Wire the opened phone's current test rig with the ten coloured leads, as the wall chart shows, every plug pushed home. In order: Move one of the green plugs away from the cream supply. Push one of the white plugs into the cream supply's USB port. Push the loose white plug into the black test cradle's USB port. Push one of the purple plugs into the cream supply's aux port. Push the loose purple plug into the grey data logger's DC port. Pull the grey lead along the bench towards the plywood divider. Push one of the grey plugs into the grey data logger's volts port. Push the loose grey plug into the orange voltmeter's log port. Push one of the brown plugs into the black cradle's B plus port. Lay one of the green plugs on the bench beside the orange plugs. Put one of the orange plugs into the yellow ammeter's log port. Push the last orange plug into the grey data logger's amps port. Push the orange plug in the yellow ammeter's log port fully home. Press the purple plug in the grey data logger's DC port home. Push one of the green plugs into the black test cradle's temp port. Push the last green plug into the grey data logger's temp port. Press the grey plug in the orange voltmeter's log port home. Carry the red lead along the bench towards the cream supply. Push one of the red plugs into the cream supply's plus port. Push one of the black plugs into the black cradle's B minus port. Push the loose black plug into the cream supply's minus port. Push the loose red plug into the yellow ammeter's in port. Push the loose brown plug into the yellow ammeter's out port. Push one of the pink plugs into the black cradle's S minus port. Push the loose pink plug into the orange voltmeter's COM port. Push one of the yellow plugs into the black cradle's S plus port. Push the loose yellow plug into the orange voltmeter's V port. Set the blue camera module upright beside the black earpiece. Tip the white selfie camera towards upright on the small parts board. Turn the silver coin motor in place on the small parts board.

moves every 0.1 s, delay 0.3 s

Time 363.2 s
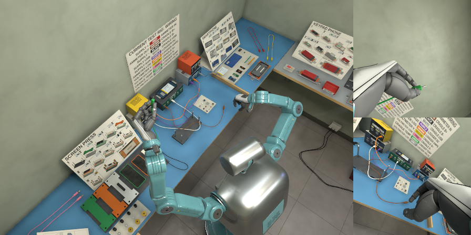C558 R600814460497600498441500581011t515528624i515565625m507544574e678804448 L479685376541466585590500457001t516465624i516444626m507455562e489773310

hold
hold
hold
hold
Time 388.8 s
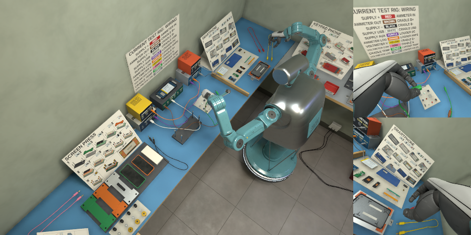C558 R686814600497600498434500575011t515528624i515565625m507544574e764803595 L557796468537582544577500436001t516465624i516444626m507455562e585815400

L512500512500501500500 B502514502
L512500512 B502514503
L511500513501501500500 B501514503
L512500513 B502515503
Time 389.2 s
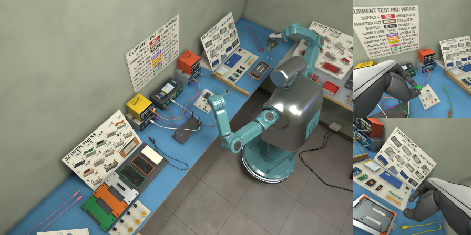C558 R680814596497600498433500574011t515528624i515565625m507544574e758803592 L557796468537582544577500436001t516465624i516444626m507455562e581815396

L513500513500501500500 B502516503
L513500514 B502516504
L514500515 B502516504
L514499514500501500500 B502516504
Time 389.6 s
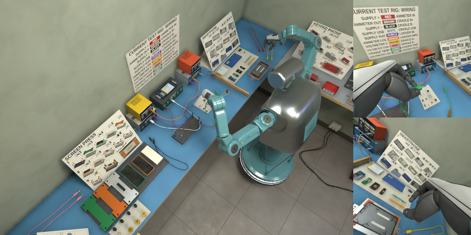C558 R674814592497600498433500574011t515528624i515565625m507544574e752803589 L557796468537582544576500435001t516465624i516444626m507455562e575815392

L513500515 B502517503
L514500515 B502517503
L514500514501501499500 B502517504
L514500515 B502517504
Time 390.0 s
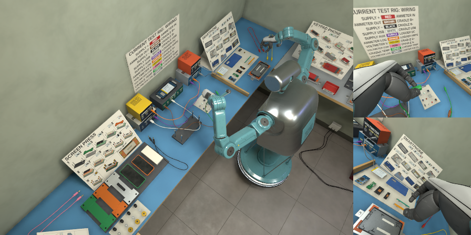C558 R667814587497600498432500573011t515528624i515565625m507544574e745803585 L557796468537582544576500435001t516465624i516444626m507455562e569814388

L514500515500501500500 B502517503
L514500515e497495508 B503517503
L514499514500501500500e497494507 B503516504
L513500514 B502516504
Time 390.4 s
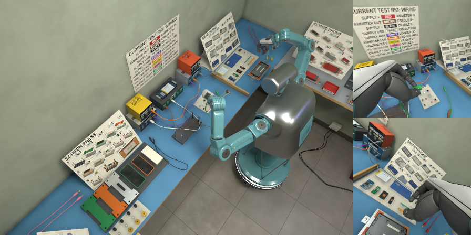C558 R659814581497600498431500572011t515528624i515565625m507544574e737803580 L557796468537582544576500435001t516465624i516444626m507455562e562813385

L513500514500501500500 B502516503
L513500513 B502515503
L512500513 B502515503
L512500513 B502514503
